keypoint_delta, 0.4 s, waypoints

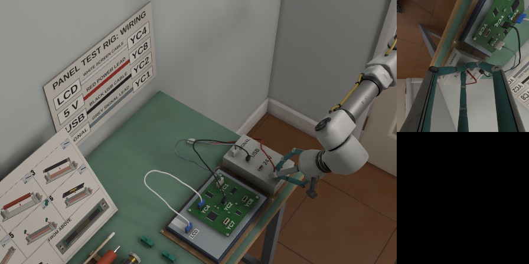R 228 1371 957, -47 80 36, -65 -59 48, 8, tips 0 2 197, 12 9 198, -12 9 198. Base. Camera 1437, 0 78 63, 100 0 0

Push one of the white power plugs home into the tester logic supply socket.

R499499501498497501504502497t500499500i501500500m498500500
